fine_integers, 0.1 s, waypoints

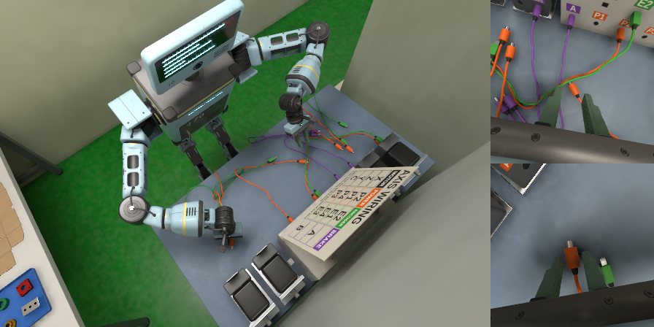R 563 -248 36, 16 -12 -98, -57 -82 0, 31. L 464 262 143, 50 0 -87, 0 -100 1, 31. Base. Camera 805 -272 1198, -37 23 -90, 64 76 -7
56324,-24797,3613,29221,-9167,2963,3112,46407,26206,14297,30297,74,8122,3138,0,0,0

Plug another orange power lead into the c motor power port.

56241,-24750,2379,29217,-9116,3154,3112,46406,26196,14325,30301,55,8263,3138,-3,-48,-1
